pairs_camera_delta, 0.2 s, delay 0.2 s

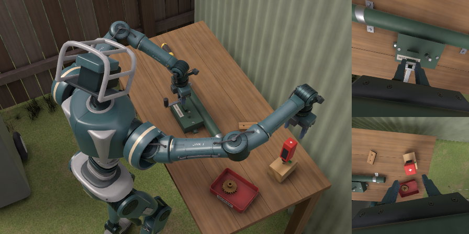R 453 51 1664, 2 61 79, 68 57 -46, 60. L 26 -81 2019, 3 59 81, 42 72 -55, 24. Base. Camera 1678, -3 -61 -80

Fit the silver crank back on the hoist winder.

R: position x=+0 y=+0 z=+0 | L: position x=+34 y=+39 z=-24 rotation rx=-0.4 ry=-0.2 rz=+0.2 grip=-24 | base forward=+0 left=+0 turn_left=+0.0
